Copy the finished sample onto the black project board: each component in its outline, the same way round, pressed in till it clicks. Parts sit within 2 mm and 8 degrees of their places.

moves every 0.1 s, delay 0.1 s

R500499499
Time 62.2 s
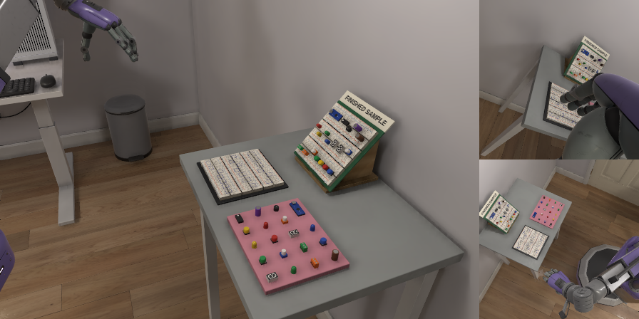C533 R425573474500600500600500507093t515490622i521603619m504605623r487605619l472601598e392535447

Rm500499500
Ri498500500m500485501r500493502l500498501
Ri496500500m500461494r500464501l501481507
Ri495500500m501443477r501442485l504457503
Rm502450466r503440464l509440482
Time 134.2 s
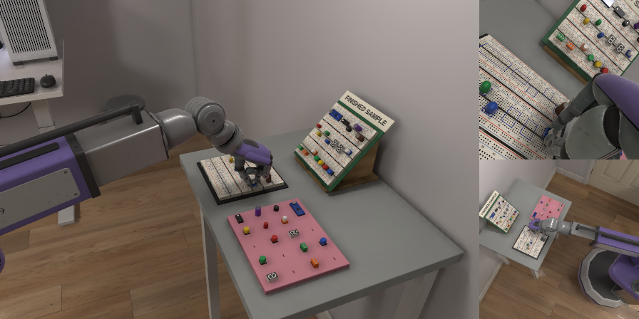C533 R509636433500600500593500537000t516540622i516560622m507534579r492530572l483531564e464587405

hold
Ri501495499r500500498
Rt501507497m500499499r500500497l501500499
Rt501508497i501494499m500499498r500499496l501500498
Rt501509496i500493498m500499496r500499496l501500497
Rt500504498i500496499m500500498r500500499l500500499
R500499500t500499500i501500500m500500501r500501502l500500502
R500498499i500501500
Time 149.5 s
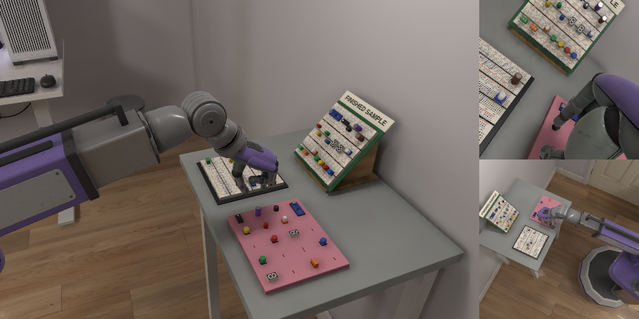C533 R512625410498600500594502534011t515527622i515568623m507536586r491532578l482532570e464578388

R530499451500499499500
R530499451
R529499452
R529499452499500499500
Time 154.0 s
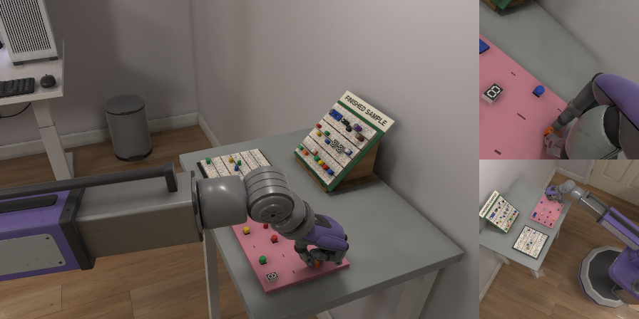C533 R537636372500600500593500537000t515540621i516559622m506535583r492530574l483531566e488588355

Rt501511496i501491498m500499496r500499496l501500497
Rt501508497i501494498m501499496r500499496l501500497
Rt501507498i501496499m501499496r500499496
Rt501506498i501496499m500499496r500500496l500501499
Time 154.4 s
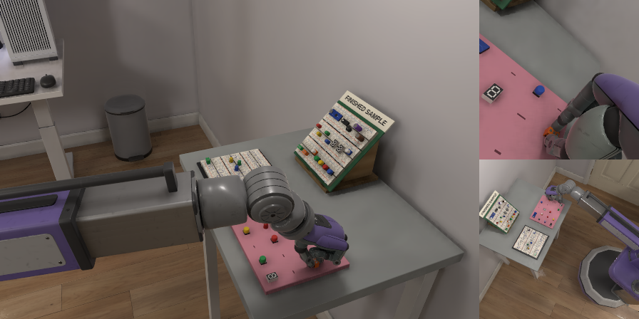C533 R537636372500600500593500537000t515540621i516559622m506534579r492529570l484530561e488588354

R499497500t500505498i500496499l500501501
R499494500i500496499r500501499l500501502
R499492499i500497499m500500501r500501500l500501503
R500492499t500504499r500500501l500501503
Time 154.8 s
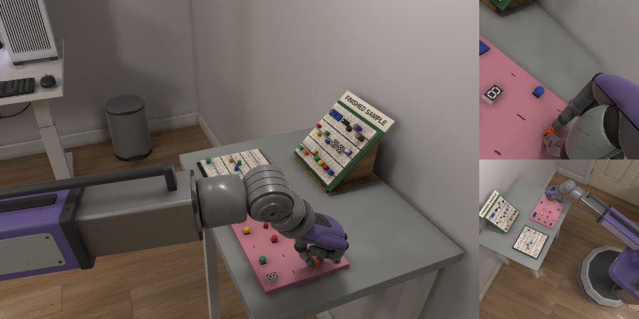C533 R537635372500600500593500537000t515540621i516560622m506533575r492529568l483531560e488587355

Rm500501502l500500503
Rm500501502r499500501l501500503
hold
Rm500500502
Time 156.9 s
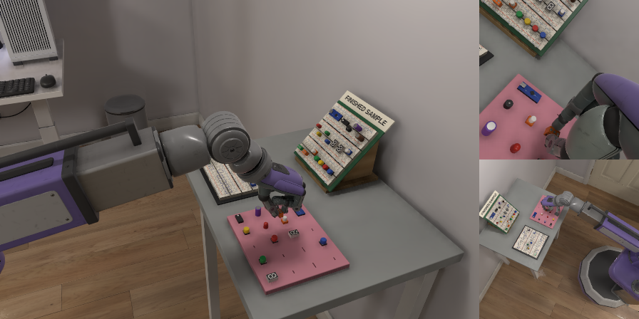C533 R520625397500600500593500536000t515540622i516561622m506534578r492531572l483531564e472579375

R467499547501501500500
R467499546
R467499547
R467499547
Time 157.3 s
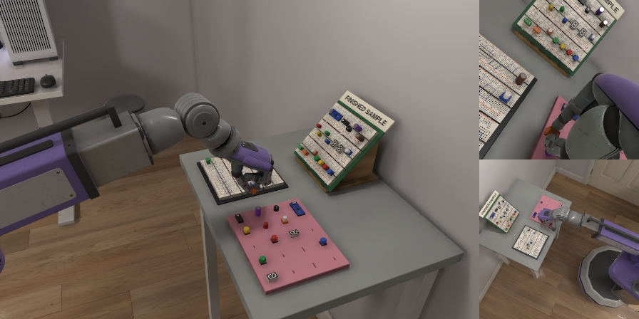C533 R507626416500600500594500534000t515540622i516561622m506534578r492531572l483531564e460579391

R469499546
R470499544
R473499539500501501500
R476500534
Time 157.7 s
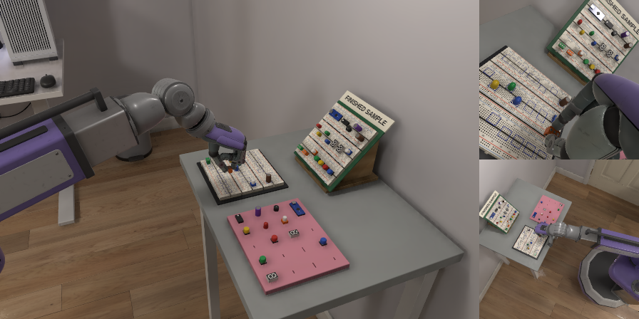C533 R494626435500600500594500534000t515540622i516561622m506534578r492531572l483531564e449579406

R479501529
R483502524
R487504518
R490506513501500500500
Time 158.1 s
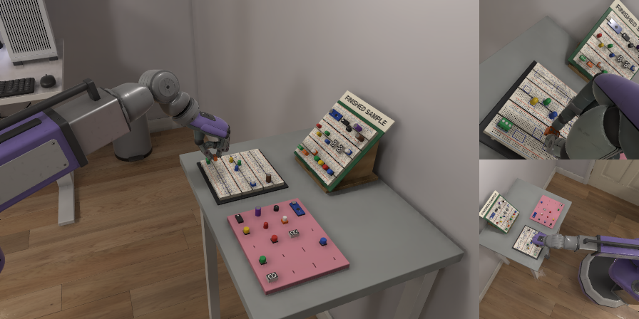C533 R485626447500600500594500533000t515540622i516561622m506534578r492531572l483531564e442580417

R494509507
R497513503
R500513500
R500510499
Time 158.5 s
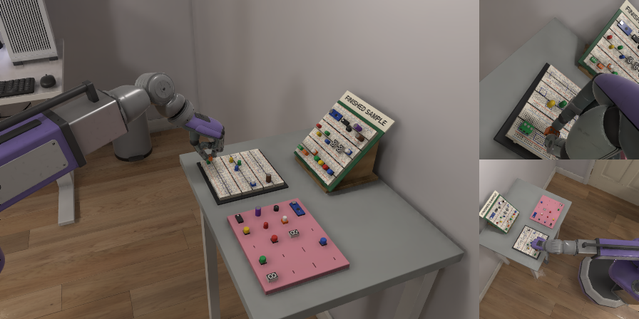C533 R482630451500600500594500533000t515540622i516561622m506534578r492531572l483531564e440583420

R500506498
hold
R500499499
hold
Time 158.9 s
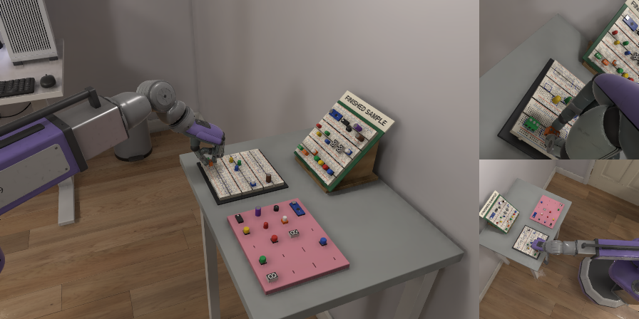C533 R482633451500600500594500533000t515540622i516561622m506534578r492531572l483531564e440586420

hold
R500501499500499500500
R500502499
R499503499500499500500
R499503499
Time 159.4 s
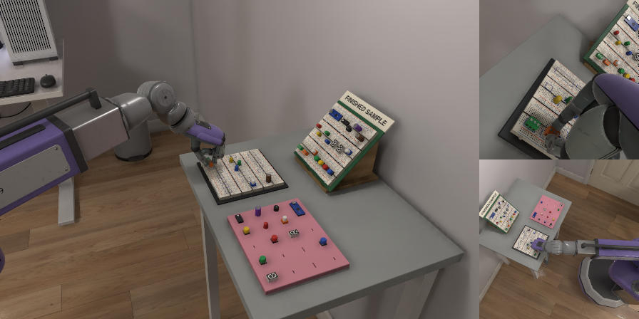C533 R482634451500600500594500534000t515540622i516561622m506534578r492531572l483531564e440586420

hold
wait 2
R500499499
R500498499
R500498499500501500500
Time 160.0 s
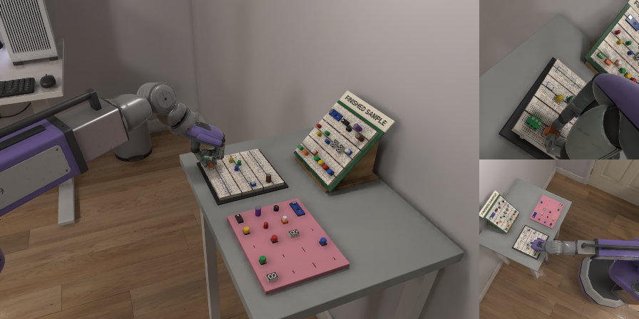C533 R482635451500600500594500535000t515540622i516560622m506534578r492531572l483531564e440587419

hold
R500500499
R500501499
R500501499
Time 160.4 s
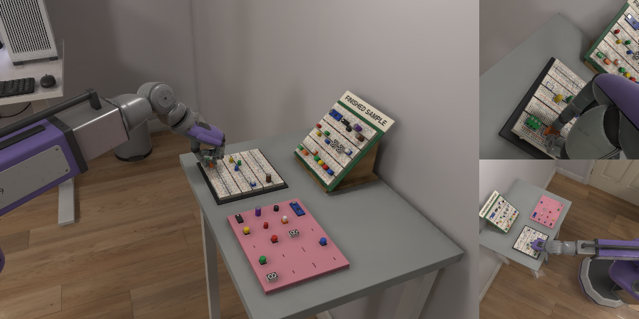C533 R482635451500600500594500534000t515540622i516560622m506534578r492531572l483531564e440587420

hold
hold
R499499500
R500498500
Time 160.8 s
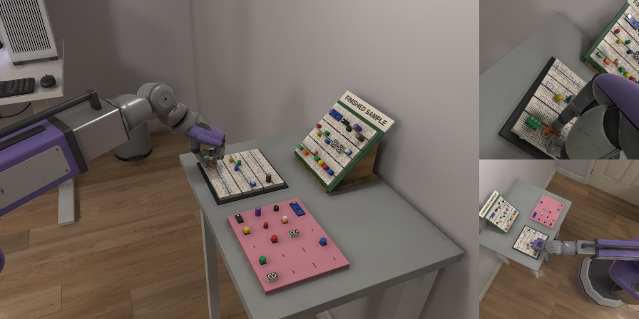C533 R482635451500600500594500534000t515540622i516560622m506534578r492531572l483531564e440587420

R500498499500501500500
hold
R500500499
R500501500
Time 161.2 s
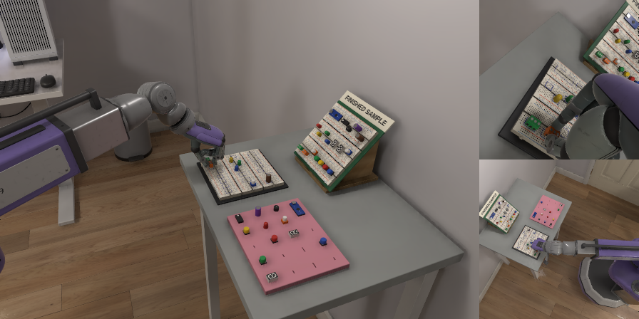C533 R482635451500600500594500533000t515540622i516560622m506534578r492531572l483531564e440587420

R500501499
R499500499
hold
hold
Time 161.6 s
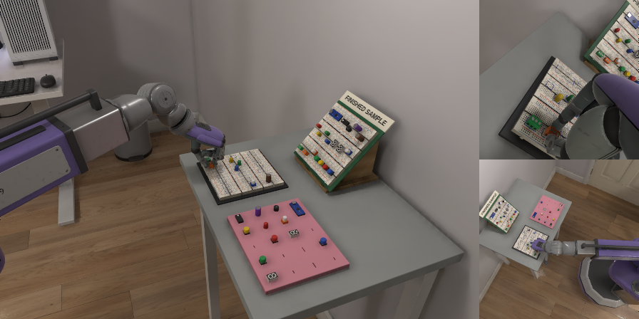C533 R482635451500600500594500533000t515540622i516560622m506534578r492531572l483531564e440587420

hold
R500501499t501508497i501493499r500499498l501501500
R500502499t501510496i501492498m500499497r500499496l501500498
R500502499m500499496l501500497
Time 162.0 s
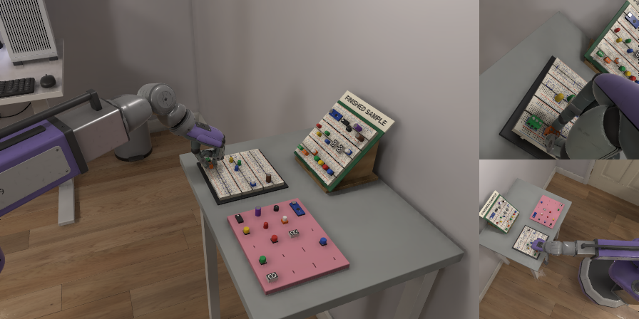C533 R482636451500600500594500533000t515540622i516560622m506534578r492530571l483531564e440587420

R500502499m500499496r500499496l501500496
Rm500499496r500499496
Rm501499496r500500496l501500497
Rm501500496r500500496
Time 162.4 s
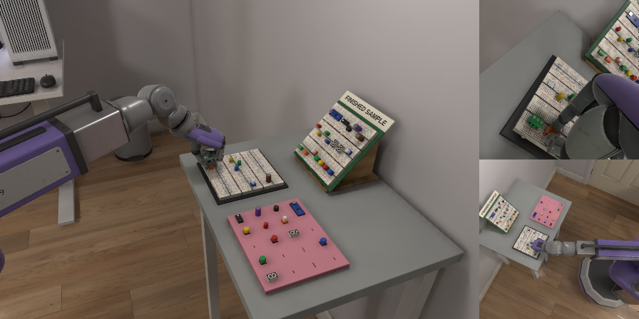C533 R482636451500600500594500533000t515541621i516560622m507533573r492529567l483531559e440588420

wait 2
Rt501504498i501496499r500500499
R499499499t501500500i500499500m500500501r500500501l500500501
Rt500499500i500501500
hold
R500499499t500499500i500501500
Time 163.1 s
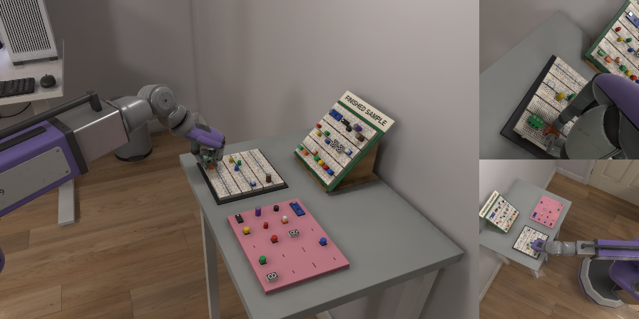C533 R482636451500600500594500533000t515539621i516562622m507533571r493529566l483530558e440588420

R500497499t500499500
R500492499t500495500i500505500m500500501
R500485499t500491500i500508500m499502505r499501505l500500506
R503477495t500489501i499508501m499501509r499501506l500500505
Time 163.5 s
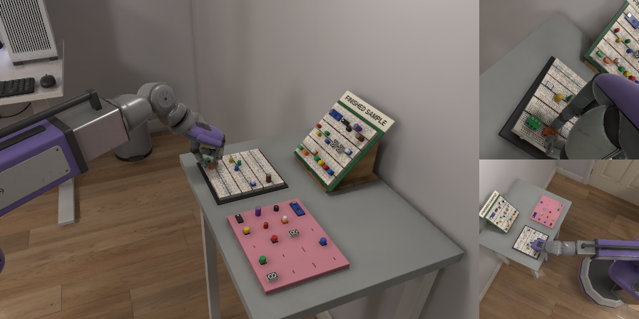C533 R482634451500600500594500533000t515536621i516565622m507533572r492529566l483530558e440587420

R508474490i499506501m499501506l499502507
R518480478i499502500m500500507r500501503l500501506
R527487468500499500500t500498500m500501506r500501503l500501506
R533495460i500499500r500501503
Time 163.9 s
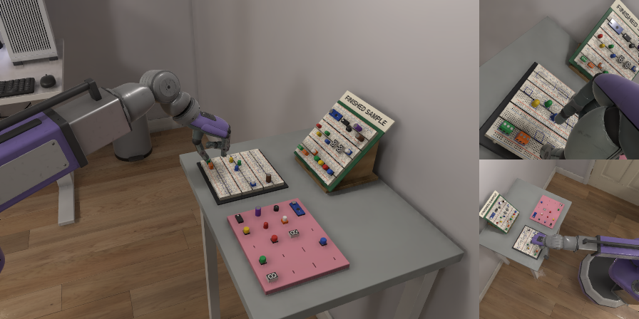C533 R487626445500600500594500533011t515527622i515572623m507534581r492530573l482531566e443580417

R535498458i500498501m500501503r499501503
R535499457500499499500i500497500m500501502r500501502l500501502
R535499457m500501502r500500502l500501502
R535499457i500499500
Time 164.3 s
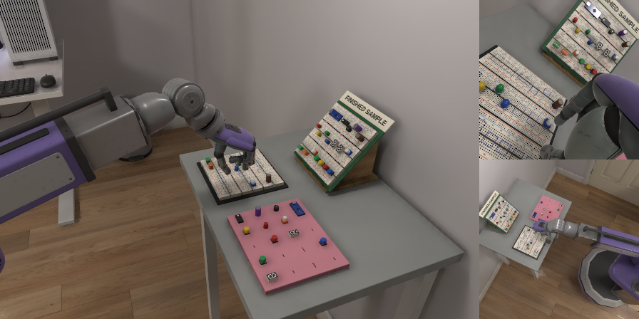C533 R502625429500600500594500535011t515527622i515569623m507535586r492532577l482532569e455579403

R535499458
R534499459500499500500
R533499460
R529502464
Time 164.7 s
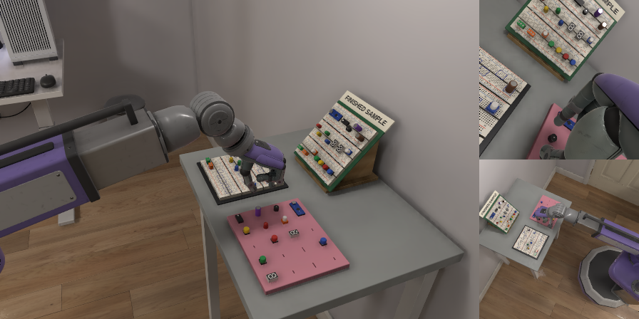C533 R516625413499600501593500536011t515527622i515569623m507536586r492531578l481532570e468579390

R524506471499500499500
R516512480
R509514488
R503513494
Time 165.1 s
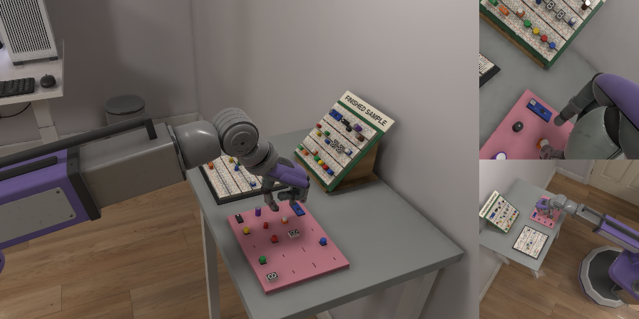C533 R525629402500600500593500536011t515527622i515569623m507536586r492531578l481532570e477581381

R501509497
hold
R499500499
R499499499500499500500
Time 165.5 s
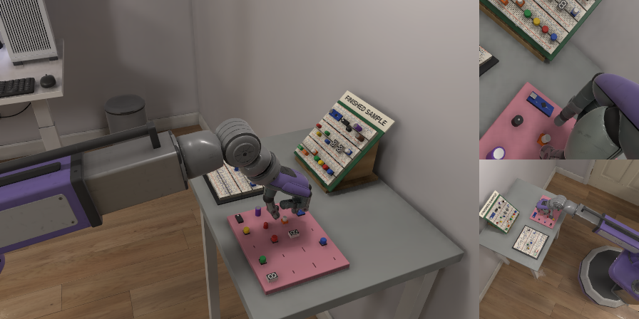C533 R526632401500600500593500536011t515527622i515569623m507536586r492531578l481532570e478585379

hold
hold
hold
R499502499
R499505499
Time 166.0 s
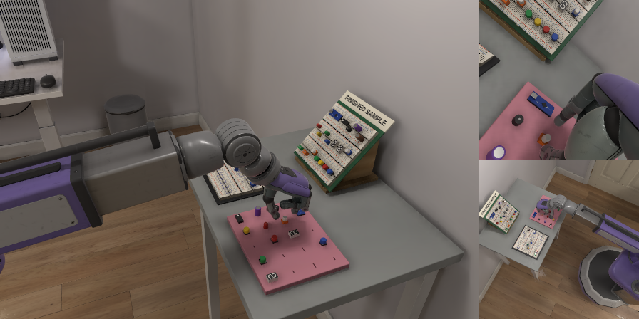C533 R526632401500600500593500537011t515527622i515569623m507536586r492531578l481532570e478585379

R499507499
R499507499
R499505499
R499503499
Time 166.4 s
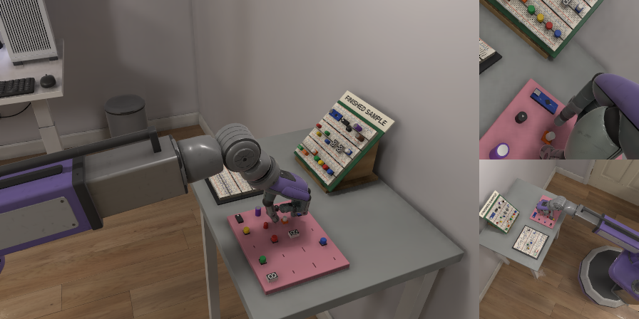C533 R526635401500600500593500537011t515527622i515569623m507536586r492531578l481532570e478587379

hold
hold
Rt500502500i500497500
Rt500505500i501494499
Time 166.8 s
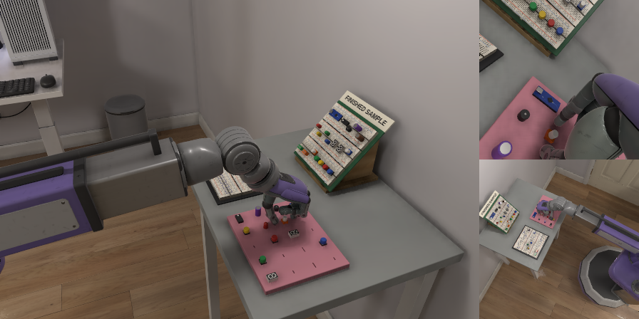C533 R526636401500600500593500537011t515527622i515569623m507536586r492531578l481532570e478588379

Rt500509500
Rt500505500
Rt500505500i500496500
Rt500504500i500496500
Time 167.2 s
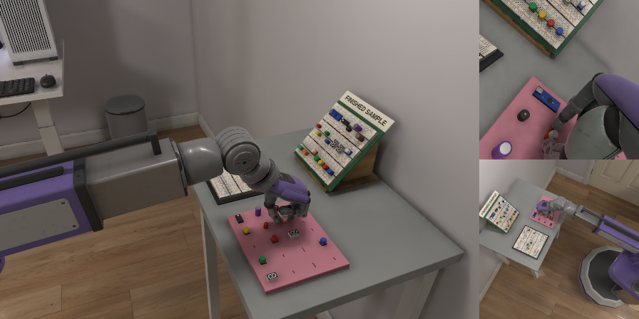C533 R526636401500600500593500537001t515534622i516563622m507536586r492531578l481532570e478588379

Rt500500499i499500500
Rt500507498i500499500m500500499r500500498l501500499
Rt499501500m500501500r500500499l501500500
Rt500501500i501497500
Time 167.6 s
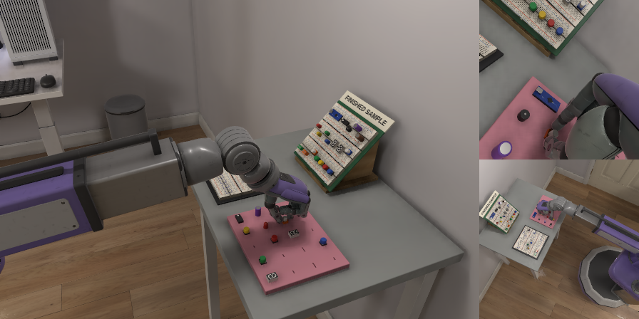C533 R526636401500600500593500537000t515538621i516561622m507536586r492531578l482532570e478588379

Rt500504498i501493498m500499498r500499498l501500499
Rt501509496i501489497m500498496r500499496l501499496
Rt501510496i501490497m500498496l502499496
Rm500498496r500499496l502499496
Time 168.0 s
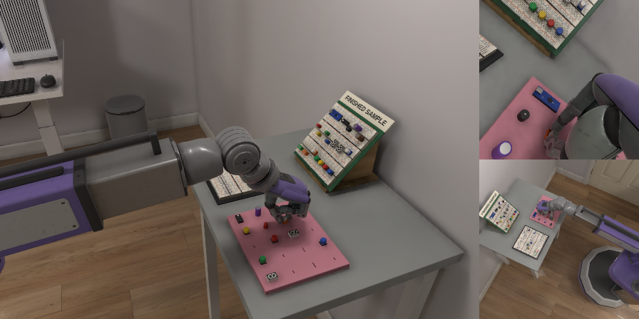C533 R526636401500600500593500537000t515538621i516558621m507535584r492531575l482532567e478588379

Rm500498496r500499496l502500496
Rm500499496r500499496l501499496
Rm500499496r500499496l501499496
Rm500499496r500499496l500499496
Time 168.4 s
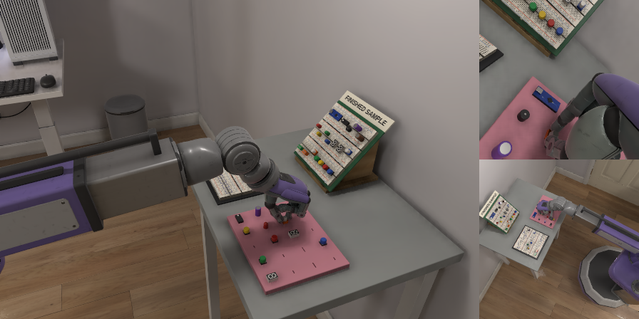C533 R526636401500600500593500537000t515538621i516558621m507533579r492529571l484530562e477588379

Rt501507497i501493498m500499496r500499496
Rt501505498i501495499m500499496r500499496l500501498
R500497500t501504499i501496499m500500496r500500497
R500495500t501503499i501496499m500500498l500501501
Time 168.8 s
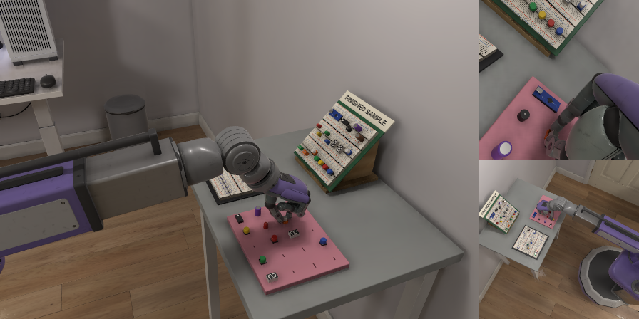C533 R526636401500600500593500537000t515538621i516558622m507532574r492528567l483530558e477588379

R500493499i500497499m500501500r499501499l500500503
R499492499t501503499i500498499m500501502r499501501l500500504
R499493499m500501503
Ri500499500m500500503r500501501l501501503
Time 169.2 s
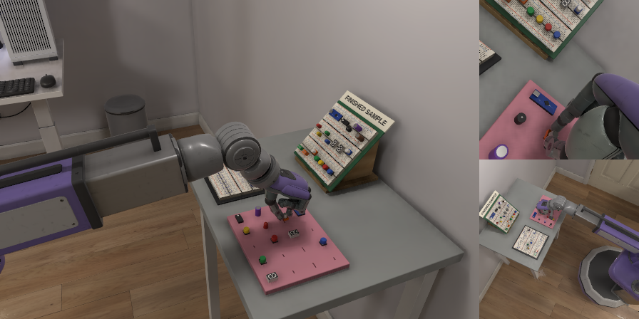C533 R526634402500600500593500537000t515537621i516558621m507533574r492529568l483531560e478586379

Rt500503499m500500503r500500501l501501503
Rr500500501
Rt500504499i500497499m500501502l500500503
R499498499
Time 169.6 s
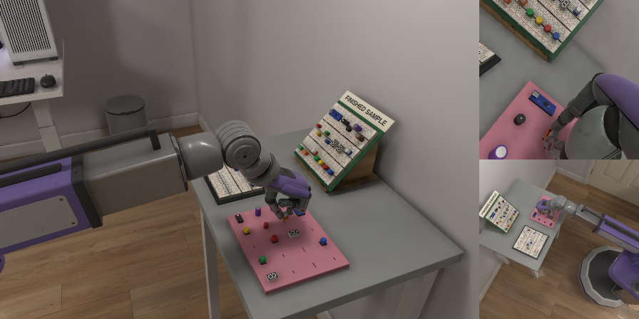C533 R526633402500600500593500537000t515537621i516559622m507533577r492530571l483531562e478585379

R499496499
R499493499m500500501
R500488499r500501500
R499485499
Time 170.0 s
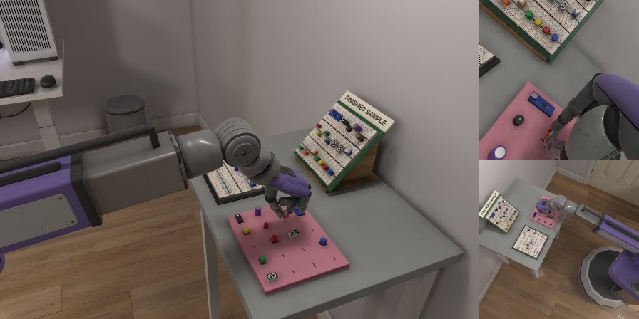C533 R526632402500600500593500537000t515538621i516559621m507534579r492530571l483531563e478585379

R497485502
R494488506
R491491511
R487494515
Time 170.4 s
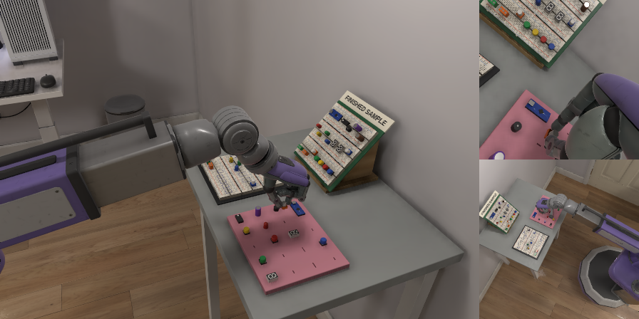C533 R524627403500600500593500537000t515538621i516559621m507534579r492531572l483531564e477580380

R483496520
R479497525
R475498531
R471498536
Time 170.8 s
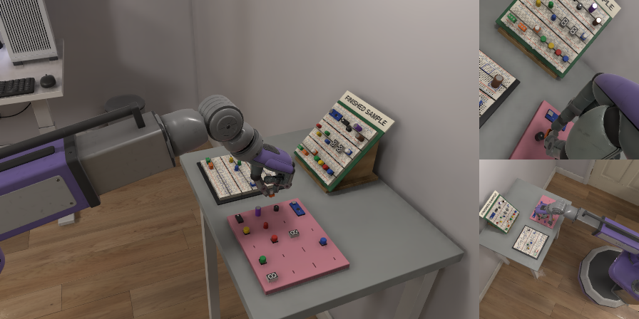C533 R517625412500600499593500537000t515538621i516559621m507534579r492531572l483531564e471579387

R468499540
R466499542
R467499541
R469498539
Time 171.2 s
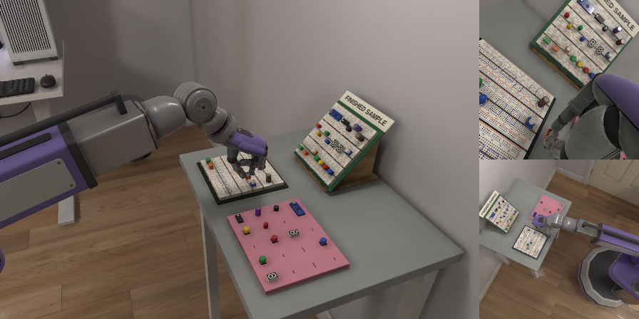C533 R504625429500600499593500536000t515538621i516559621m507534579r492531572l483531564e460579400

R473499534
R476500530
R480502524
R484503519
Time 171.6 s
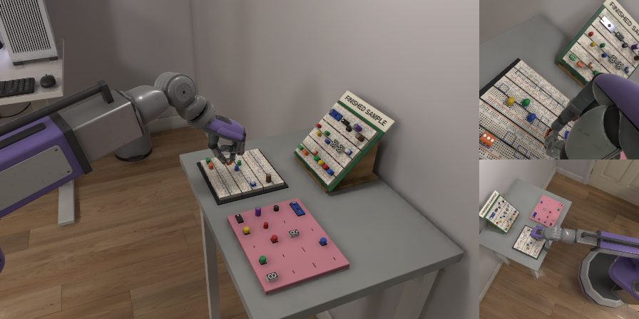C533 R493626442500600499593500536000t515538621i516559621m507534579r492531572l483531564e451579412

R489505513
R492507509
R496511504
R498513501
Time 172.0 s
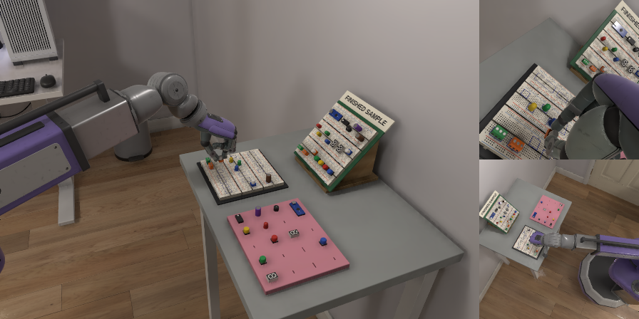C533 R489628448500600499593500537000t515538621i516559621m507534579r492531572l483531564e446581417

R500512500501500500500
R500508499
hold
hold
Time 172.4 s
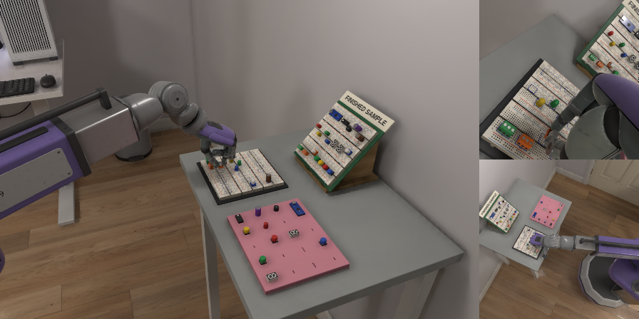C533 R489633448500600500593500537000t515538621i516559621m507534579r492531572l483531564e446585417

hold
R499501499
R499503499
R499504499
R499503499
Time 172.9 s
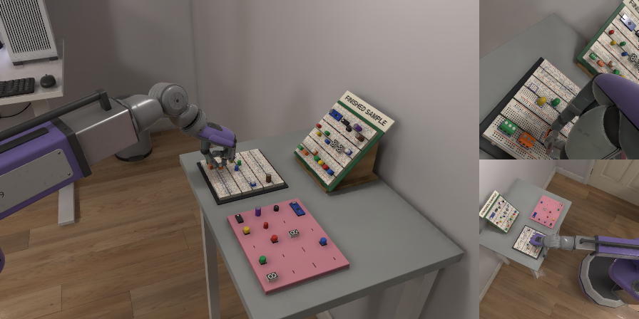C533 R489634448500600500593500537000t515538621i516559621m507534579r492531572l483531564e446586417

hold
hold
hold
R500501499t500507498i501492498m500500499r500499498
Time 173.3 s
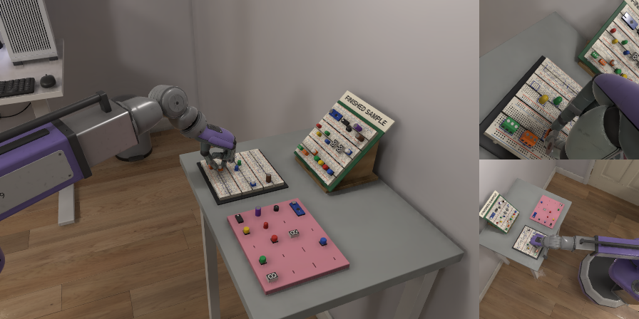C533 R489635448500600500593500537000t515538621i516559621m507534579r492531572l483531564e446587417

R500502499t500508498i501491498m500499496r500499496l501500498
R500502499l501500496
R499502499t501508497m500499496r500499496
Rm500499496r500499496l501500497
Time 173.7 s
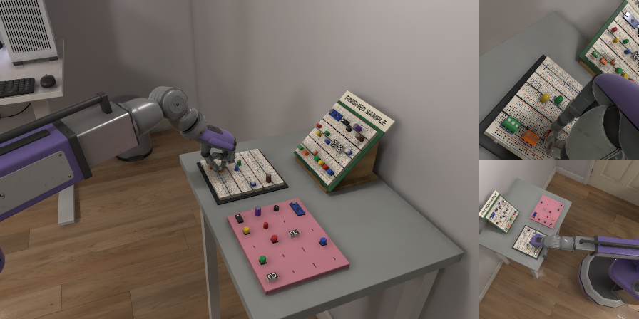C533 R489636448500600500593500537000t515538622i516557621m507533576r492530569l483531561e446587417

Ri501493498m500499496r500500496l501500497
hold
R500500499m500500497r500500497
hold
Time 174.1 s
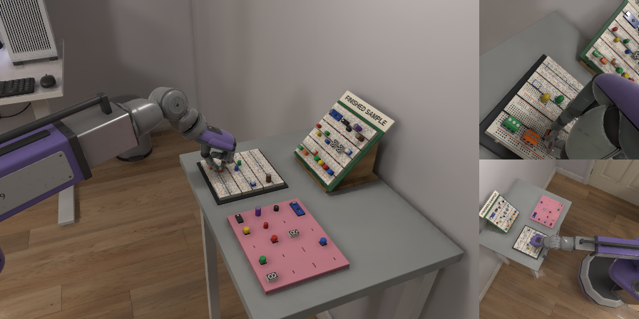C533 R489636448500600500593500537000t515539621i516558621m507532572r492529565l483531557e446588417

Rt501504499i501496499m500500499r500500499
R500499499t500501500i500501500m500500502r500500501l500500501
Rt500499500m500500502
hold
Rt500499499i500501500
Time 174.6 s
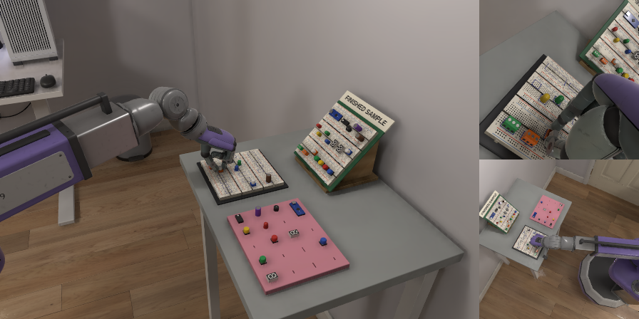C533 R489636448500600500593500537000t515538622i516559622m507532572r493529565l483531557e446588417

Rt500499500
R499494499t500495500i499505501m500500501
R499487499t500491500i498508501m500500506r499500504l500501504
R502480497t500491500i499508501m500500507r499499506l500500508
R507475492m500503510r499502508l500500505
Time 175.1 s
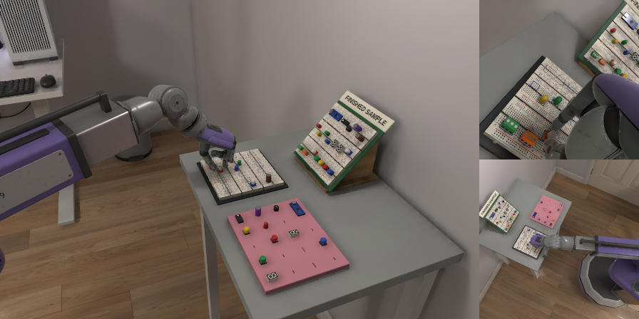C533 R489634448500600500593500537001t515533621i515564623m507532574r492529566l483531558e446586417

R515476481t500497501i500502500r500502506l500501508
R525484469m499503506r500502505
R533493460m499502504l500501506
R537498456r499501502l500501502
